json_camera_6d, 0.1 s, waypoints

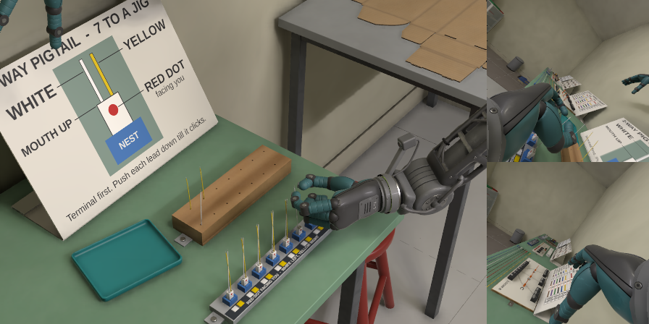R -304 -166 1034, -26 90 35, -61 13 -78, 96, tips 15 -12 123, 21 106 124, 4 106 125, -13 107 122. L 80 46 1220, -93 -17 33, 37 -50 79, 6, tips 18 -32 107, 18 -62 108, 6 -43 69, -10 -40 62. Base. Camera 941, -1 -77 -64
{"right": {"position": [-0.304, -0.166, 1.034], "rotation": [0.745, 0.420, -0.518, -0.614, 0.126, -0.779], "gripper": 0.096, "thumb": [0.015, -0.012, 0.123], "index": [0.021, 0.106, 0.124], "middle": [0.004, 0.106, 0.125], "ring": [-0.013, 0.107, 0.122]}, "left": {"position": [0.080, 0.046, 1.220], "rotation": [-0.031, -0.852, -0.523, 0.370, -0.496, 0.786], "gripper": 0.006, "thumb": [0.018, -0.032, 0.107], "index": [0.018, -0.062, 0.108], "middle": [0.006, -0.043, 0.069], "ring": [-0.010, -0.040, 0.062]}, "base": [0.000, 0.000, 0.000]}

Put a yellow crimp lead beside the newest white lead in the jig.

{"right": {"position": [-0.304, -0.165, 1.034], "rotation": [0.745, 0.420, -0.517, -0.613, 0.129, -0.779], "gripper": 0.096, "thumb": [0.015, -0.012, 0.123], "index": [0.021, 0.106, 0.124], "middle": [0.004, 0.106, 0.125], "ring": [-0.013, 0.107, 0.122]}, "left": {"position": [0.080, 0.046, 1.220], "rotation": [-0.032, -0.850, -0.526, 0.363, -0.500, 0.787], "gripper": 0.006, "thumb": [0.018, -0.032, 0.106], "index": [0.018, -0.062, 0.108], "middle": [0.006, -0.043, 0.072], "ring": [-0.010, -0.040, 0.066]}, "base": [0.000, 0.000, 0.000]}
